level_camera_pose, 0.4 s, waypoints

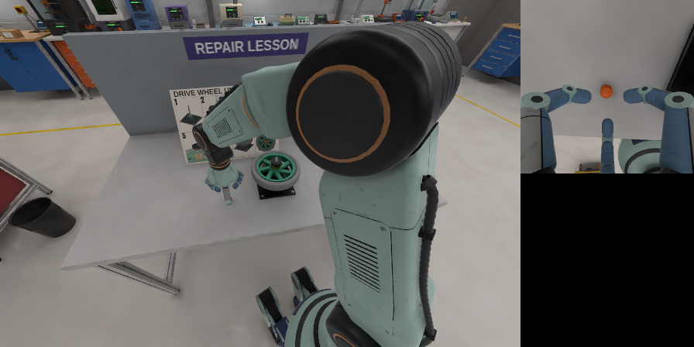R -115 509 354, 0 100 0, 96 0 -27, 50, tips 0 -33 134, 29 16 134, -29 17 134. Base. Camera 556, 0 75 66, 100 0 0
R471627339500600500596500473050t500500500i500500500m500500500 B500500500

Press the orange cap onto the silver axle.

R471631338500600500596500473050i499500500
